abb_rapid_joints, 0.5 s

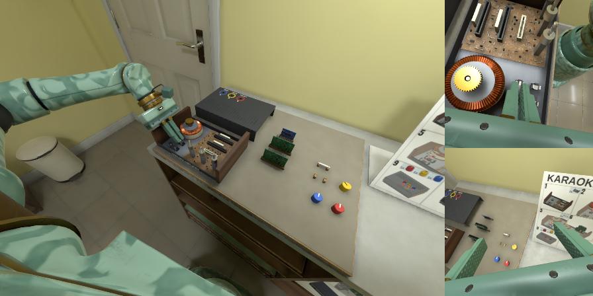R joints 95 61 -30 124 -138 127 -9, 479 -275 1179, 66 24 -71, 34 -94 0, 110. L joints 92 76 -86 103 -86 90 -105, 451 314 896, -10 -57 -82, -99 17 0, 5. Torso joints 234. Base. Head 24 49. Camera 183 32 1264, 59 26 -76, 41 -91 0
T_ROB_R: MoveAbsJ [94.9,60.9,-30.4,123.7,-137.9,127.1,-8.6], vmax, fine, tool0;
T_ROB_R: g_MoveTo 110.0;
T_ROB_L: MoveAbsJ [92.3,75.8,-86.0,102.8,-85.7,90.0,-105.4], vmax, fine, tool0;
T_ROB_L: g_MoveTo 4.9;
Set_torso [234.4];
Set_base [0.0,0.0,0.0];
Set_head [24.0,49.4];

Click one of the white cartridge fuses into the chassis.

T_ROB_L: MoveAbsJ [92.3,75.8,-86.0,102.9,-85.7,90.0,-105.4], vmax, fine, tool0;
T_ROB_L: g_MoveTo 19.9;
Set_base [-0.1,-0.1,0.0];
